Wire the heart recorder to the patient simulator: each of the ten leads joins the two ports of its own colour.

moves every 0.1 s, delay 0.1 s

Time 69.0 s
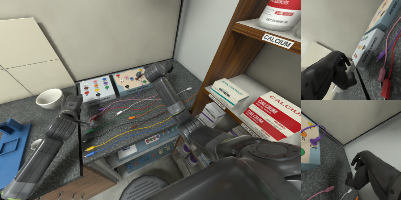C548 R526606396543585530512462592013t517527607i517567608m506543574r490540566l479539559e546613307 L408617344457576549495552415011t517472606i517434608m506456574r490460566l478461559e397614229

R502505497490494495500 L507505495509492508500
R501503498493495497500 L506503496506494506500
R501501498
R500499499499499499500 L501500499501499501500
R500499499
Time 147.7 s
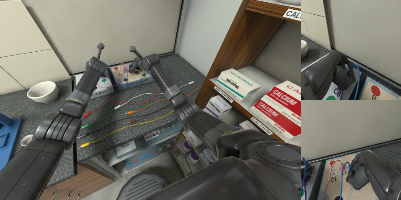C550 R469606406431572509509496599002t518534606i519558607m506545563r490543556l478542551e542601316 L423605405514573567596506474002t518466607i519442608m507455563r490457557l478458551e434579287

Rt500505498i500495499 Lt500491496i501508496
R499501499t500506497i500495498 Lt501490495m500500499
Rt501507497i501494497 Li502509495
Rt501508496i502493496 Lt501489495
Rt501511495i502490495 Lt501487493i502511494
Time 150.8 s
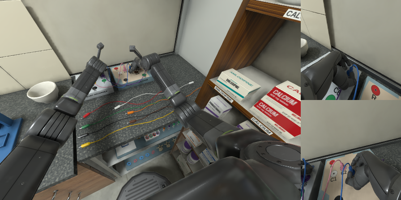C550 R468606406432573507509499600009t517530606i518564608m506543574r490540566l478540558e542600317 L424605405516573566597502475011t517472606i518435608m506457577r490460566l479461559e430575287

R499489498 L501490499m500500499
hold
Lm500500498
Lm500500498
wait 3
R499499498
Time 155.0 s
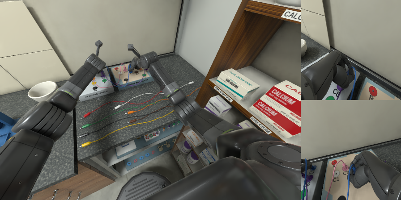C550 R467606406432573506509500600000t518540606i520549607m507545563r490543556l478542551e542599319 L424604406518572567596500474000t519460605i520451606m506456563r490458557l478458552e429570290

Lt502481488
Li504518487
Lt502480487
Lm500499500
Lt502479486i504519486m500499499
R503502500
R500501499 Lt502478485i504520485
R499501499500500500500t504522484i505482483r500500501l500500501
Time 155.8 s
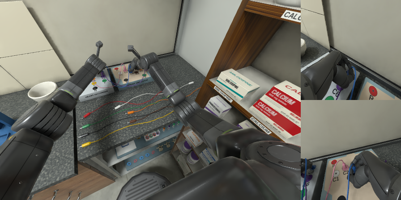C549 R467607406432573506509500600000t518540606i520549607m507545563r490543556l478542551e542599319 L424604407518572567596501474000t519460605i520451606m506455563r490457556l478458552e429569290

R499500499t502510494i502494493m500499505r500498503l501499503
Rt501496500i499509499m500499509r500499505l501498507 Ll500500499
Rt500489501i498515501m500500507r500498505l500498505
Ri498513501m500500506r500499504l500499503 Lr500499499
Ri499509500m499500504r500500502l500500502
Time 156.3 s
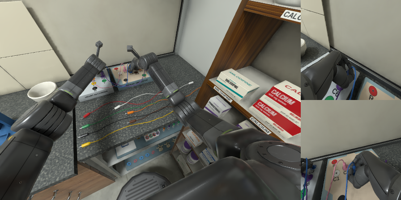C550 R466607406432573506509500600000t518538606i519557608m507544568r490541561l479540556e541599319 L424604406518572567596501474000t519460605i520451606m506455563r490457556l478458551e428569289

Rt500497500m499500504r500500502
Ri500501500m500500503r500500502
R502496499i500499500r500500502l501500501
R506491500r500500502
R507490500l500500501
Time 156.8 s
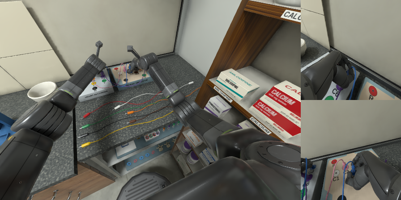C550 R466607406432573506509500600010t518530607i518565608m506544574r490541564l478540558e541599318 L424604406518572567596501474000t519460605i520451606m506455563r490457556l478458551e428569289

hold
hold
hold
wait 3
R498499500
hold
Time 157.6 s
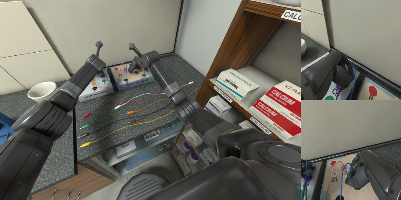C550 R468604406432573506509500600010t518529607i518565608m506544574r490541566l478540559e542599319 L424604406518572567596501474000t519460605i520451606m506455563r490457556l478458551e428569289

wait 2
R501500500t500505500i501495500
R501500501
Ri501495500
Ri500495500
Rt500501500i500495500
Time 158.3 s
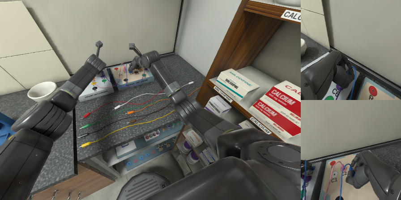C550 R468605407432573506509500600004t518533607i518561608m506544574r490541566l478540559e542598319 L424604406518572567596501474000t519460605i520451606m506455563r490457556l478458551e428569289

Rt500498499i500499499
Rt501509495i502490495m500500498r500500499l501500499
Rt502519489i504482488m500500497r500500497l501500497
Rt503522487i505480486m500500497
Ri504480486m500500497r500500497
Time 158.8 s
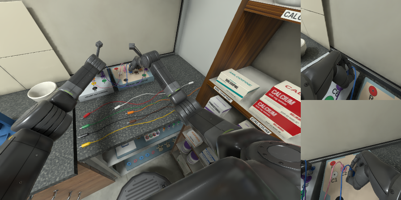C550 R468604407432573506509500600002t518534607i519557608m507544573r490541564l479540558e542598319 L424604406518572567596501474000t519460605i520451606m506455563r490457556l478458551e428569289

Rt502518489i504483489m500500497r500500497l501500498
R499501499t501514492i503487492m500500497l501501498
R499502498t501513493i503488493m500500497r500500497l500500498
R499504498t501515491i503485491m500500497l500500498
R499507498499500500500t502518489i504483489m500500497r500501497l500500498
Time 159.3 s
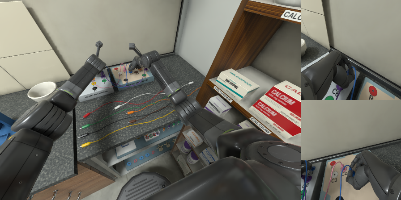C550 R468604407432573507509499600001t518534607i518557608m507544568r490541560l479540555e542598319 L424604406518572567596501474000t519460605i520451606m506455563r490457556l478458551e428569289

R499510499t502520487i504481487m500500497l500501498
R499512498t502522485i504480486m500500497l500501498
R499513498t502524483i505478484m500501498r499501498
R499514498t502525482i505477483l500501499
R498514498t502525483m500501499r499501499
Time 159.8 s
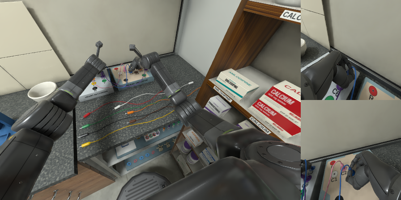C549 R469605407431572507509499600001t519534607i519557608m507544563r490542557l478541552e542599319 L423604407518572567596501474000t519460605i520451606m506455563r490457556l478458551e428569290

R497511498r500501499
hold
hold
R497512498
hold
R497513498
hold
R497514498 L498512498
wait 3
R497515499
R497515498
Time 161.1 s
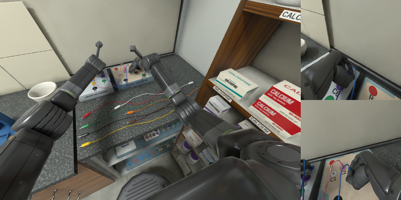C549 R469606407431572507509499600002t519534607i519557608m507545563r490543556l478542551e542600319 L423604407518572567596501474000t519460605i520451606m506455563r490457556l478458551e428569290

R497516497
R497516498
hold
hold
R497510499
R497505500
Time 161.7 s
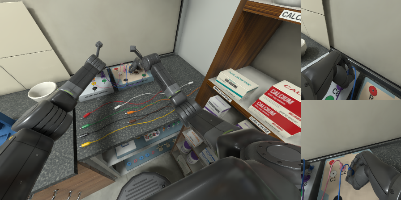C549 R469607407431572507509499600002t519534607i519557608m507545563r490543556l478542551e543600319 L423604407518572567596501474000t519460605i520451606m506455563r490457556l478458551e428569290

R497506500
R497509500
R497511500
R497513500
R497514500
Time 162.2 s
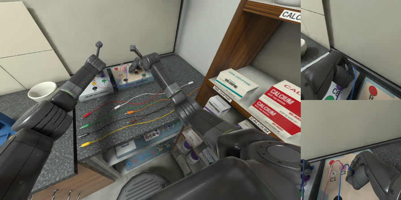C549 R469606407431572507509499600001t519534607i518557608m507545563r490543556l478542551e542599319 L423604407518572567596501474000t519459605i520451606m506455563r490457556l478458551e428569290

R498515499
hold
R497515499
hold
hold
hold
R497515500
R497516500
hold
R497517499
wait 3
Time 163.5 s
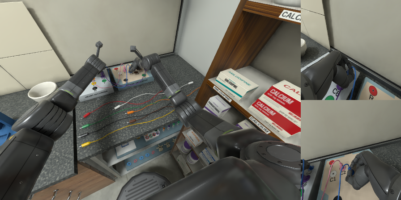C549 R469607407431572507509499600002t520534606i519557608m507545563r490543556l478542551e542600319 L423604407518572567596501474000t519459605i520451606m506455563r490457556l478458551e428569290

R497509499499500499500
R497503499500500500500
R497501499t500519489i504483488m500499503r500499502l500499501
Rt499506497i501496496m500498507r500498506l501498505
Rt498497499i499506499m500499507
Rt498495500i499508499m500500506l501498506
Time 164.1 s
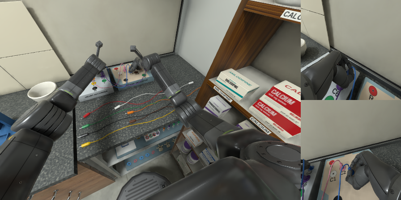C550 R469606407431572507509499600001t519535606i518557608m507543567r490541559l478540554e543600318 L423604406518572567596501474000t519459605i520451606m506455563r490457556l478458551e428569289

Rt498493501i499508500m500500503r500500502l500499504
Rt499496501i499504501m500500502r500500502l500500503
Rt500499500i500500501m499500503r500500502
Rr500500502
R498495499499500499500m500500502r500500502
R497491498499500498500r500500502
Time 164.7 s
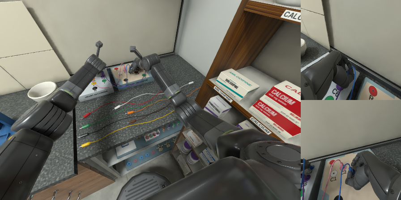C550 R469607406431572507509499600010t517529606i518565608m506543573r490541564l478539559e543600318 L424604406518572567596501474000t519459605i520451606m506455563r490457556l478458551e428569289

R496488497
R496490497
R497493498
hold
hold
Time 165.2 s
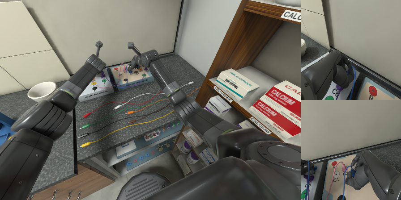C550 R467603406432573507509500600009t518529606i518564608m506543574r490541566l479539559e541598319 L424604406518572567596501474000t519459605i520451606m506455563r490457556l478458551e428569289

R500501501
R500503502t500503500i500497500
R500502502t500505500i501495500
R499501501499500500500i501495500
R499500500i501495500
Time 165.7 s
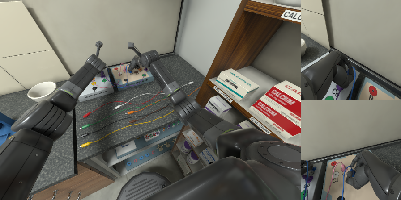C550 R468604406432573507509500600004t518533606i518561608m506543574r490541566l479539559e541598319 L424604406518572567596501474000t519459605i520451606m506455563r490457556l478458551e428569289

Ri500495500
Rt500501500i500495500
Rt500502500i500495500
Rt500503500i501495499
Rt500503500i500500499
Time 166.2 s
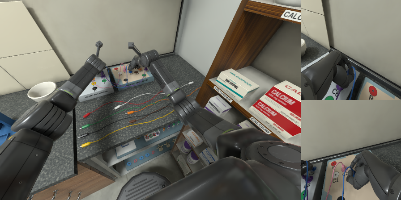C550 R468604406432573506509500600000t518536606i519555609m507543574r490541566l479539559e541598319 L424604406518572567596501474000t519459605i520451606m506455563r490457556l478458551e428569289

Rt500503500
Rt500504498i501494497
Rt501512492i503485491m500500497r500500498l500500498
Rt503520485i505478484r500500497
R500499499t502518487i504481486m500500497l501500497
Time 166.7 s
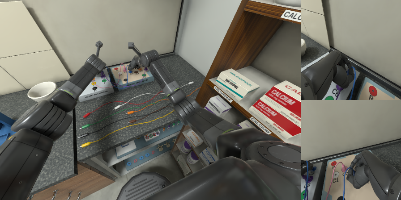C550 R468604406432573506509501600000t518539606i519552607m507543572r490541565l478539558e541598319 L424604406518572567596501474000t519459605i520451606m506455563r490457556l478458551e428569289

Rt502516489i504484489m500500497r500500497
Rt502516490m500500497r500500497l501501498
Rt502517490i504484489m500500497l500500498
R500500500t502517489i504483488m500500497r500500497l500500498
R501501500t502518488m500500497l500500498
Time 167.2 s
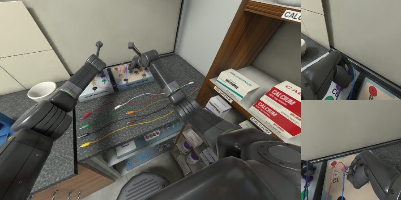C550 R468604406432573506509501600000t518540605i520550606m507543568r490540561l479540555e541598319 L424604406518572567596501474000t519459605i520451606m506455563r490457556l478458551e428569289

R501502500t502519488i504482487r500501498l500501498
R501503500t502520487i504481486m500501498r500501498
R501504500t503520487l500501499
R501506500t503521486i505481485m500501498r500501498l500501499
R501508500i505480485l500501499
R501510501t503522485i505480484
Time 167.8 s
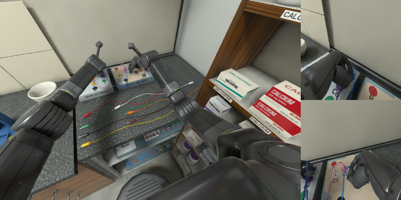C549 R467604407432573506509500600000t518540605i520550606m507545564r490542557l478541552e541598319 L424604407518572567596501474000t519459605i520451606m506455563r490457556l478458551e429569290

R501512500r499501499l500500499
R501513499
hold
R501513500
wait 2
R499507499499500499500 L499506498e495500499
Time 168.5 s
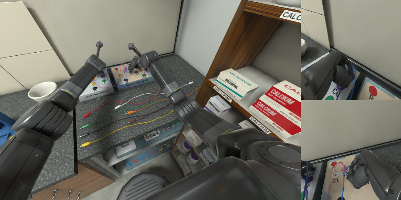C549 R467604407431572507509499600000t519540604i520550605m507545563r490543556l478541551e541598320 L424604407518572567596501474000t519459605i520451606m506455563r490457556l478458551e429569290

R498502499500500500500t503521486i505480486 L500501498500500500500e492499499
R497501499t502515491i503487491m500500502r500499502l501500501 L500500499t501485490i503512490m500501502r500501502l501501501
Rt500501499i500502499m500498504r500499504l501499503 Lt499499499i499497499m500500506r500502506l501501503
R499501498t499491502i498514502m499499509r500499506l501497506 L500500498t498510502i498486502m500503507r501504507l501502507
Rt499489503i498516503r500499505l501498507 Lt498513503i498484502m500501508r500502507l500501505
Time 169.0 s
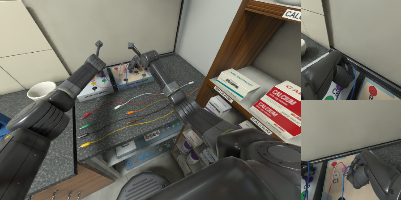C550 R467604406432573507509500600000t519539604i520552605m507543566r490542559l478541553e541598318 L424604406518572567596501473000t519459605i520449605m506456567r490458559l478459553e427568289

Rt499487503i498515502m500500506r500500502l500499505 Lt498513503i498485503r500501505
Rt499495501i499505501r500500502 Lt500505500i499494501m500499503l500500502
Rt500499500i499500500m500500502r500500502l500500501 Lt500500499i499500500m500499502
R500498498i500498500 L500498498i500502500m500500502
R503494497503499499500r500500502 L500494496499500500500m500500502l500500501
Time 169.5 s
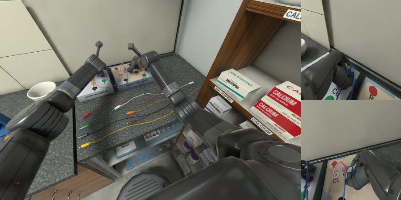C550 R467604406431573507509499600011t517528607i517566608m506543574r490541564l478539559e542599318 L424604406518572567596501474011t517471607i517434608m506456574r490460566l478460558e427569288

R505489495506499498500t500501500 L502489494497501501500e494493499
R507487492510499498500 L506486492494503502500l501500501e494487500
R508489490513499499500t499497500i499503500r500499501 L510486490492505503500e497486503
R509492489515499499500t499495500i499504500e519514489 L513488491491505503500m500500499e503484503
R508494489515499500500 L513492492490505503500e507484504
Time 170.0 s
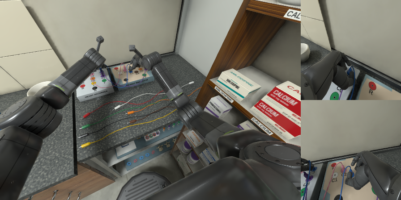C550 R471600404433572517507484598012t517528607i517567608m506543574r490540566l478539559e546602316 L427599402518578559595501469010t517471606i517435608m506457575r490460566l479461559e424565288

R505496491512500500500 L510495494492504502500e507487504
R503497494508500500500 L506496496495503501500e506491504
R501498496505500500500 L502498497497501501500
hold
hold
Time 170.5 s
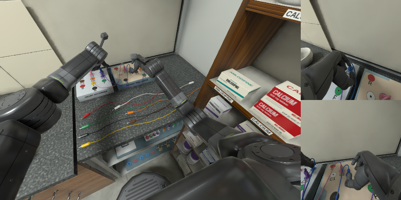C550 R473598401433569528507468594017t517524607i517569608m506543574r490540566l478539559e552607311 L431598400518585550593501464010t517471606i517435608m506457574r490460566l479461559e426559290

hold
hold
hold
R500499499
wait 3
Le504509500
Le506515499
Le508515500
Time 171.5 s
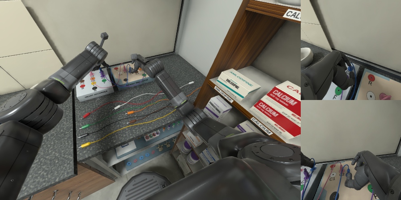C550 R473598401433569528507468594017t517524607i517569608m506543574r490540566l478539559e552607311 L431598400518585550593501464010t517471606i517435608m506457574r490460566l479461559e426560290

Le509514499
Le510513500
R500499498 Le510512499
Le511511500
Le512511500
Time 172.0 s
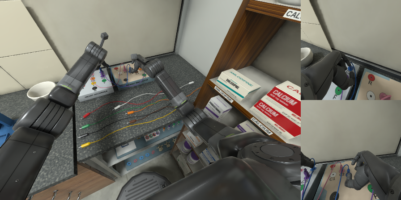C550 R473598401433569528507468594017t517524607i517569608m506543574r490540566l478539559e552608311 L431598400518585550593501464010t517471606i517435608m506457574r490460566l479461559e430567289

Le513510500
Le514508500
Le515507500
hold
Le507502500
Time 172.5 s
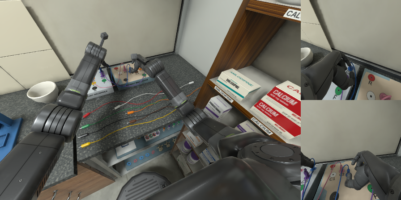C550 R473598401433569528507468594017t517524607i517569608m506543574r490540566l478539559e552607311 L431597400518585549593501464010t517471606i517435608m506457574r490460566l479461559e437572289

hold
hold
hold
hold
Re491503496
Re481508491
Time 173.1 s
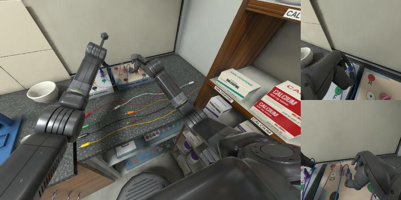C550 R473598401433569528507468594017t517524607i517569608m506543574r490540566l478539559e552608311 L431598400518585550593501464010t517471606i517435608m506457574r490460566l479461559e438573289

Re474510488
Re473509488
Re480505492
hold
hold
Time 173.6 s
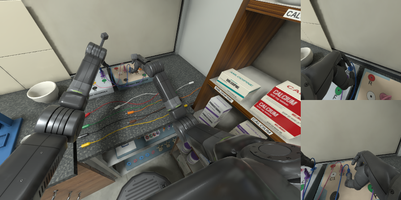C550 R473598401433569528507468595017t517524607i517569608m506543574r490540566l478539559e542612306 L431598400518585550593501464010t517471606i517435608m506457574r490460566l479461559e438573289

hold
R500495499e497497499 L500495498
R500488499e493490498 L499488498e506489499
R499479498e491481497 L499478498e510480499
R499472498e491476497 L500473498e510473499
R500472498e493475498 L500473498e508471499
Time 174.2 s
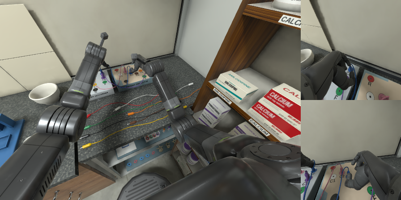C549 R473597402433569528507468595017t517524607i517569608m506543574r490540566l478539559e539612306 L430597401518585550593501464010t517471606i517435608m506457574r490460566l479461559e440573290

R500476499e494476498 L500477498e506473499
R499480499e495477497 L499480498e505474499
R499481499e495478497 L499480499e505474499
R499483499e495479496 L500483499e505476499
R499488499e495484496 L500489498e504482499
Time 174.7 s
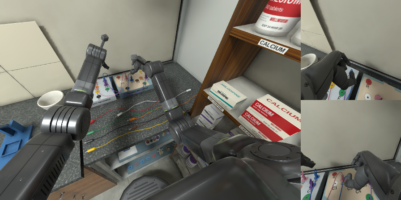C548 R472597404433569528507468595017t517524607i517569608m506543574r490540566l478539559e535611306 L429596403518585550593501464010t517471606i517435608m506457574r490460566l479461559e442571292

Re497492497 Le502492499
R500500498
hold
hold
L499497497501501500500
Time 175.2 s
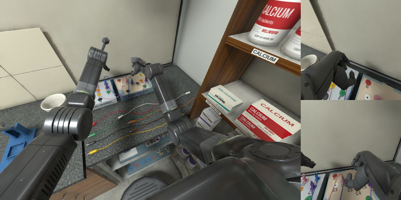C548 R472599404433569528507468595017t517524607i517569608m506543574r490540566l478539559e534612305 L429599404518585550593501464010t517471606i517435608m506457574r490460566l479461559e443571292

R504498498503500499500 L496498494502503502500
R508500497506499498500e515505499 L492499489503505505500e487527490
R513503495511499497500e528509496 L488500484506508509500e475539483
R516504495515499498500e535511494 L486501480509511511500e465544476
R518506494517500499500e536512490 L485502478511512511500e459541471
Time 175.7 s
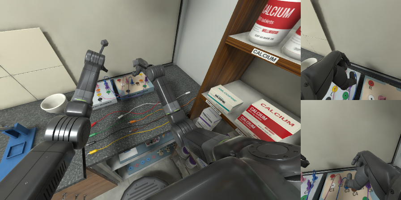C548 R475600404435568533506460592017t517524607i517569608m506543574r490540566l478539559e539614304 L427598400516584552591509458010t517471606i517435608m506457574r490460566l479461559e438582288

R519507493517500499500 L484502476511513511500e456534468
R520507492517500498500 L485503476512512511500e460530466
R521509491517501498500 L484504475512511511500
R522511490517502497500 L484504473513511511500
R522512488517502497500 L485503470513510511500
